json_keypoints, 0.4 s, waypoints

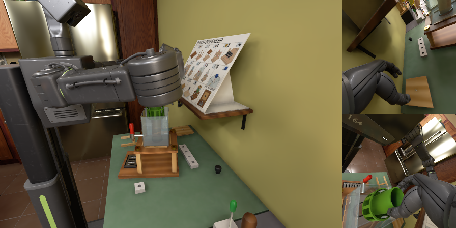R 372 -26 362, 12 16 -98, -49 87 9, 47, tips 13 9 104, 19 69 106, 6 68 105, -8 36 47, -18 35 42. L 575 298 202, 0 0 -100, -50 87 0, 50, tips 13 -8 104, 20 -71 105, 5 -71 105, -9 -34 56, -18 -33 50. Base. Camera 243 -731 549, 26 90 -36, 96 -29 -2
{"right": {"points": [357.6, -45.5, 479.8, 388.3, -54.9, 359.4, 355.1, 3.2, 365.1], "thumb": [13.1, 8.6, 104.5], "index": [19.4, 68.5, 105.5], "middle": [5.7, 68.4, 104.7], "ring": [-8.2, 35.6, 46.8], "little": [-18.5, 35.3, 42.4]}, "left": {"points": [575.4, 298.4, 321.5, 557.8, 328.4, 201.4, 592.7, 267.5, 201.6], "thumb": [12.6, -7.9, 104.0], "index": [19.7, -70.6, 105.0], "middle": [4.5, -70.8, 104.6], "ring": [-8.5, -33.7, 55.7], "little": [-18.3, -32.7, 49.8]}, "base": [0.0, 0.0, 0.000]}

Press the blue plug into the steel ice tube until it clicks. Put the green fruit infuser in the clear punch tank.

{"right": {"points": [357.1, -44.4, 446.8, 384.1, -47.5, 327.0, 358.2, -2.1, 331.5], "thumb": [14.4, 27.7, 101.5], "index": [19.0, 60.1, 104.2], "middle": [5.5, 57.6, 101.9], "ring": [-8.2, 35.3, 47.0], "little": [-18.2, 35.3, 42.4]}, "left": {"points": [575.4, 298.4, 321.5, 557.7, 328.6, 201.4, 592.8, 267.4, 201.6], "thumb": [12.7, -8.2, 104.0], "index": [19.7, -71.2, 105.0], "middle": [4.3, -70.7, 104.6], "ring": [-8.6, -33.8, 55.8], "little": [-18.1, -32.6, 49.9]}, "base": [0.1, 0.1, 0.000]}
